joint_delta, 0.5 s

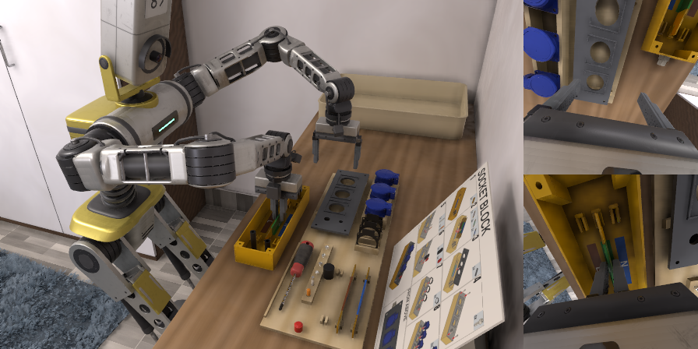R joints 101 4 -109 94 -80 71 -2, 382 48 25, 1 0 -100, 100 -4 1, 10. L joints 118 42 -125 90 -69 75 128, 490 241 100, 0 0 -100, -100 3 0, 103. Torso joints 320. Base. Camera 675 -836 707, -31 80 -51, 94 34 -4

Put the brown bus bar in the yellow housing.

R543522541504543547479506 L500499500500500500500501 B500500500
